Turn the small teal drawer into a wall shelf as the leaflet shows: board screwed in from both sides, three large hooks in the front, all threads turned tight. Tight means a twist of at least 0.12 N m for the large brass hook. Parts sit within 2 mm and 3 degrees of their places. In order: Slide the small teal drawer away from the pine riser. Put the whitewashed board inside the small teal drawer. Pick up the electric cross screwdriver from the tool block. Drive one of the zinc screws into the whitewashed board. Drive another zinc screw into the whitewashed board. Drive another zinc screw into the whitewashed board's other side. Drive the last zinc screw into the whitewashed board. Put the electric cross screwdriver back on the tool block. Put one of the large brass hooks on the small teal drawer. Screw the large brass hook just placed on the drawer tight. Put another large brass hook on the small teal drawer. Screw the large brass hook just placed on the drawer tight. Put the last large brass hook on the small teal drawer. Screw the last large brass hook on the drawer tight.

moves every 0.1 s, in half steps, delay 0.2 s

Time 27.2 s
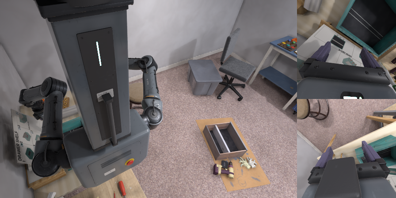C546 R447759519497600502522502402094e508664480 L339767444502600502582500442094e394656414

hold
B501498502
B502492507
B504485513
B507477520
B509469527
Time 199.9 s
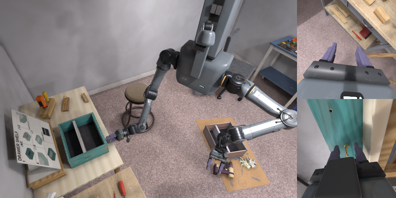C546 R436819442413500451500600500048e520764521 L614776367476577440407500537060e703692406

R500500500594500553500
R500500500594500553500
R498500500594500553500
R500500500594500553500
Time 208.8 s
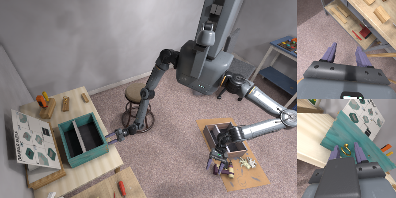C546 R436819442413500451477411540048e511760517 L614776367476577440407500537060e703692406

R500500500594500553500e485492495
R502500498594500553500
R496498501594500553500
R502500498593500551500
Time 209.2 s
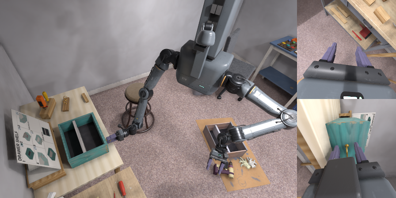C546 R435819442413500451512403478048e509759517 L614776367476577440407500537060e703692406

R500500500594500553500
R500500500594500553500e483490496
R500502500594500553500
R498500500594500553500
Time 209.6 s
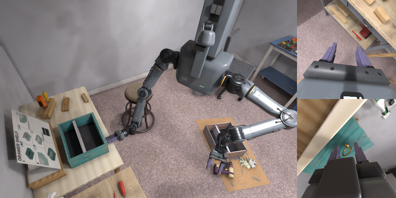C546 R435819442413500451543453423048e506757516 L614776367476577440407500537060e703692406

R502500500594500553500
R500500500594500553500
R498500500594500553500e475482491
R500500500594500553500
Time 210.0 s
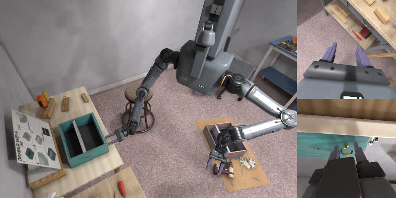C546 R435819442413500451546535418048e502755515 L614776367476577440407500537060e703692406

R498498500594500553460
R502500500593500551460
R500500498587502548460
R500500498554500529500
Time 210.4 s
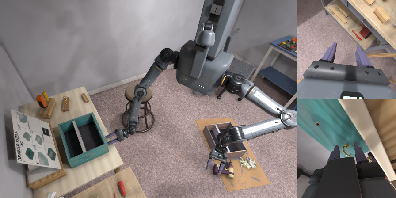C546 R435819442413500451513596476048e496749512 L614776367476577440407500537060e703692406

R500500500518500508500
R498500502502500502465
R500500500
hold
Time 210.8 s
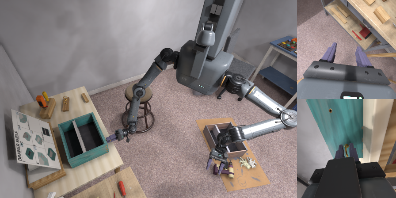C546 R435819442413500451500600501013e494747511 L614776367476577440407500537060e703692406

hold
R502500498458500477497
R502500498418500455500
R502500500406500447500
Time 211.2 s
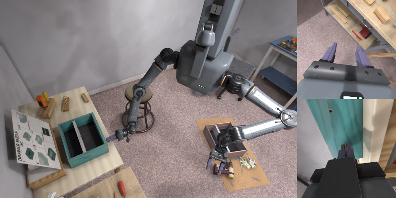C546 R435819442413500451507599487008e496749512 L614776367476577440407500537060e703692406

R502500500406500447500
R502500500404500447506
R502498500404500447500
R502498500404500447500
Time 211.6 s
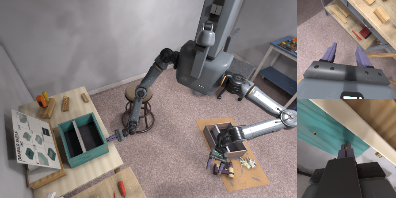C546 R435819442413500451537565433008e499752514 L614776367476577440407500537060e703692406

R500498500404500446500
R500498500404500447500e511506504
R500498500404500447500
R500498500404500447500
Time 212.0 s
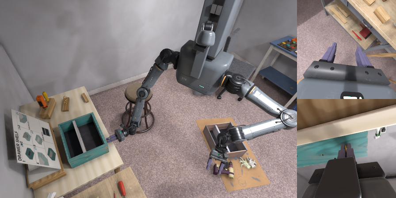C546 R435819442413500451548486414008e504756516 L614776367476577440407500537060e703692406

R500498500406500447500
R500498502406500447500
R500500502406500447500
R500500500406500447500
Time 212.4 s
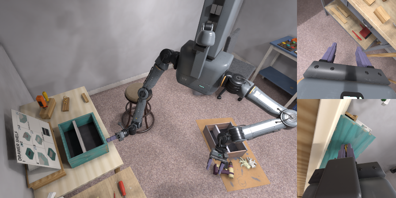C546 R435819442413500451527417451008e507758516 L614776367476577440407500537060e703692406

R500500500406500447500
R498500502406500447500
R498500502406500447500
R500502502406500447500
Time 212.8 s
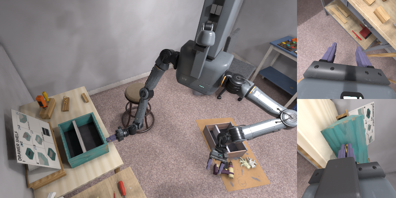C546 R435819442413500451488403522008e510759517 L614776367476577440407500537060e703692406

R500502500406500447500e510504498
R500502500406500447500
R500502500406500447500
R500502500406500447500
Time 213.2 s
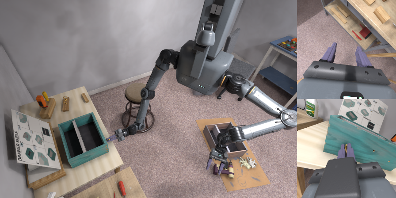C546 R435819442413499451455463581008e513761517 L614776367476577440407500537060e703692406

R500502500406498447500
R500502500406498447500
R502502500406500447500e511504502
R502502500406500447500
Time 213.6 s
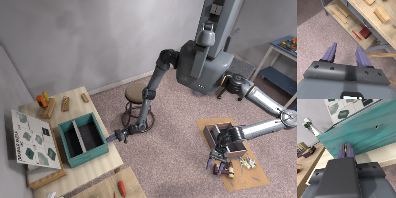C546 R435819442413499451454535582008e515762519 L614776367476577440407500537060e703692406

R502502498409500449500
R502502498427500457500
R502502498446500469500
R502502498451500474500
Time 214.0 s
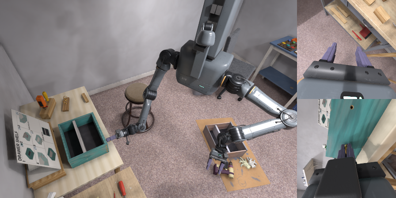C546 R435819442413500451480591535008e518763519 L614776367476577440407500537060e703692406

R502500498453498474500
R502500498462500478500
R502500498469500482500
R502500498474500485500e500500500
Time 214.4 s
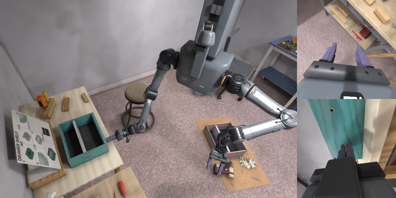C546 R435819442413500451500600500008e520765521 L614776367476577440407500537060e703692406

R502500498474500485506
hold
R502500498493500495506
hold
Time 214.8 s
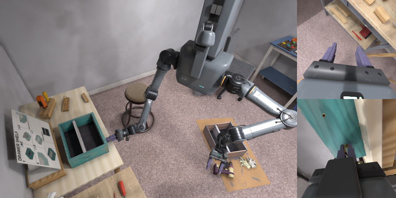C546 R435819442413499451509598482012e521765521 L614776367476577440407500537060e703692406

hold
hold
hold
R502500500498500498528
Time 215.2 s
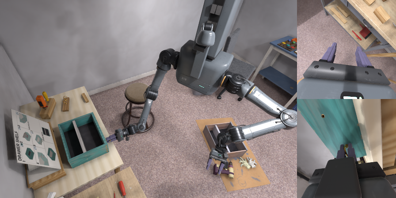C546 R435819442413500451510598481012e521765521 L614776367476577440407500537060e703692406

hold
hold
R498500500
R502500502
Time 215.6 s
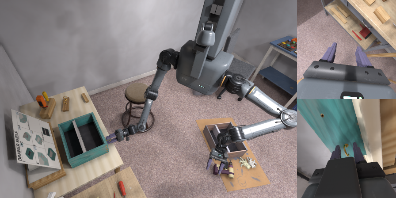C546 R435819442413500451511597480040e521765521 L614776367476577440407500537060e703692406

R512500508
R524500515502500500500
R538498522504500499500
R540486522511498493500e493506579
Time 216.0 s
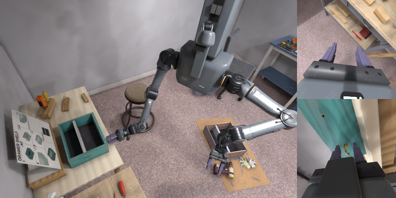C546 R437819443413500451511597480040e521765522 L614776367476577440407500537060e703692406

R535474521522498487500e473498598
R529462520531498483500e463488600
R528452514542494476500
R525442509547492473500
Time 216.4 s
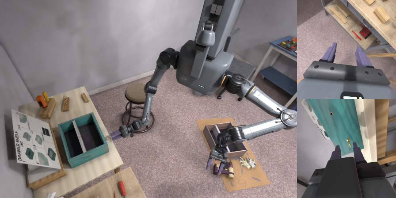C546 R445815448413512452518598493040e520767539 L614776367476577441407500537060e703692406

R523434509551488470500
R525432511554484466500e444464543
R525432513552480466500
R523434511546480469500
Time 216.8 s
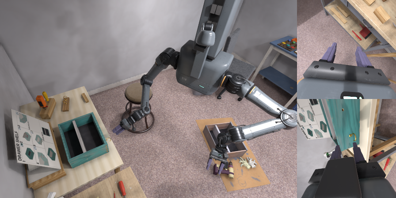C546 R451802451424548457538587530040e510761557 L614776367476577441407500537060e703692406

R519450510534486476500
R510468508521492483500
R503486505510496492500
R500496500503498497500
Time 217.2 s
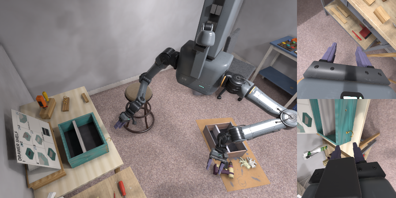C546 R456790454441574467548564560040e508759559 L614776367476577440407500537060e703692406

hold
hold
hold
hold
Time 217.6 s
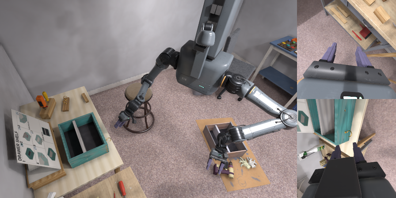C546 R456789454444577469549561562040e512762557 L614776367476577440407500537060e703692406

hold
R498500498
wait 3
B502498499
B507493495
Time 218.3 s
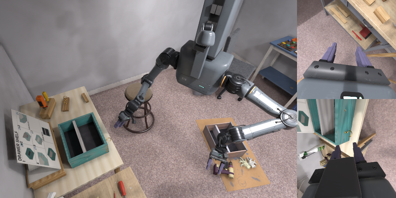C546 R456789454444576469549561562040e512762556 L614776367476577440407500537060e703692406

R498498500 B514485491
B520476486
B526469482
B532463478
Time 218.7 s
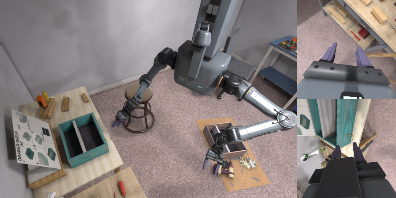C546 R449789456443576470550561561040e508762557 L605776366475577441408500539060e697692404

B536459475
B539455473
B541452472
B542450471
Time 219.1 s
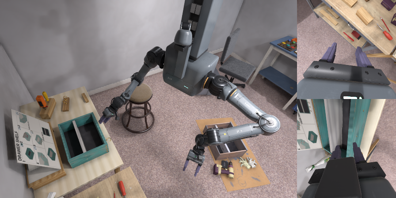C546 R419789466441576474555561557040e485762562 L567776364470577443411500546060e659692393

B541451470
B540452471
B538455473
B535459476
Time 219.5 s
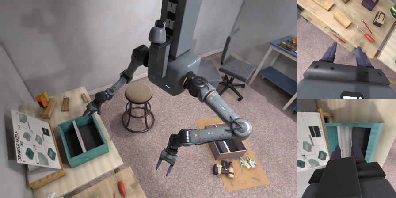C546 R390788479439576479559561552040e467762568 L529776365465577446416500553060e629692388

B531465479
B526471482
B520478486
B513485491
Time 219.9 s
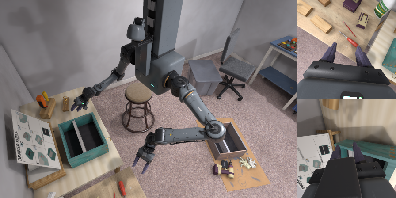C546 R365788492438576484563561548040e447762576 L496776368462577448420500559060e595692383

B506493496
hold
hold
hold
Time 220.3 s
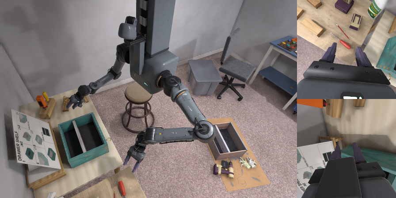C546 R357788497437577485564561547040e439762580 L485776370461577449421500561060e581692382

hold
hold
R489506513507490496500
R475514528518480490500
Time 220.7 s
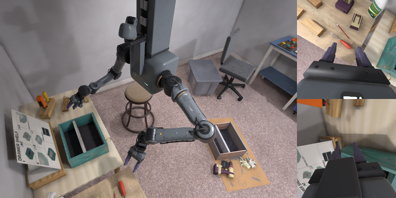C546 R358789496437576485564561547040e439762580 L485776370461577449421500561060e582692382

R465524547527468484500
R453530564534458480500
R445538576538448475500
R439540583539440471500
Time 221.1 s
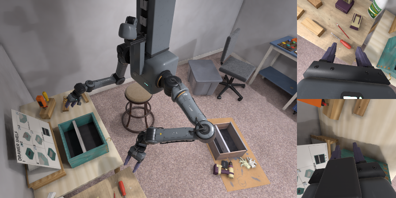C546 R351792504447584487558547567040e448767569 L485776370461577449421500561060e582692382

R438542588536434467500
R438540588531430466500
R439536585526430468500
R440534581520434469500
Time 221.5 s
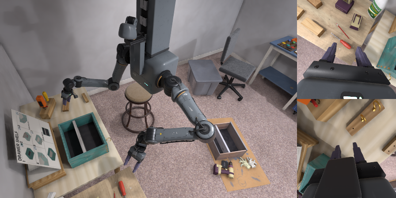C546 R338802523473596493524514596040e439766548 L485776370460577449421500561060e582692382

R453528566515448474500
R469518546508464482500
R487512523504480489500
R494502510
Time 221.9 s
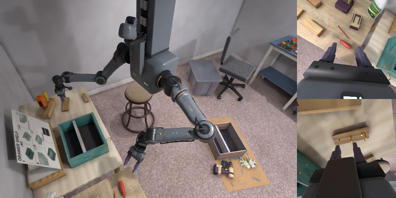C546 R325809540498600499477500597040e412750553 L485776370460577449421500561060e582692382

hold
R500500500
hold
hold
hold
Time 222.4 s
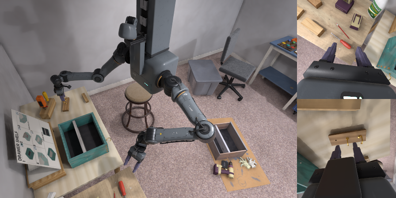C546 R325810541500600500475500597040e410749553 L485776370461577449421500561060e582692382

hold
hold
R502500500
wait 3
R500510502500502500500
R501522504500504500500
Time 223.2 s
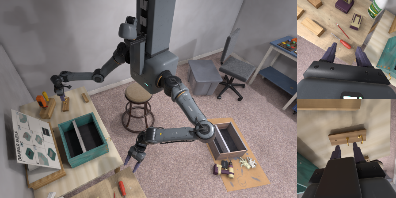C546 R325810541500600500475500597040e410749553 L485776370461577449421500561060e582692382

R501534506500504500500
R499542504500504500500
R500546502
R500544502
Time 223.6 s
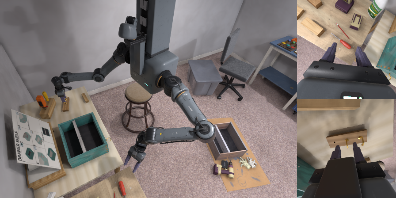C546 R325815542500600500477500597040e410749555 L485776370461577449421500561060e582692382

R500534502
R500520500
R500510500
hold
